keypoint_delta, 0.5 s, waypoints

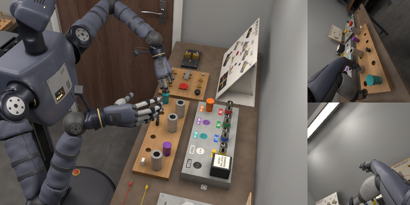R -30 686 781, 62 14 77, 77 -29 -57, 96, tips 15 -12 123, 21 106 124, 4 106 125, -13 107 122, -28 104 102. L 55 996 1221, 32 95 2, -6 0 100, 55, tips 15 -12 124, 24 -82 125, 7 -82 126, -10 -40 66, -21 -39 60. Base. Camera 1072, 0 67 74, 100 0 0

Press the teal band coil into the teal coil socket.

R501500499 L501550495492500492504500528t500492500i500510500m500510500r500500500l500500500 B500500500
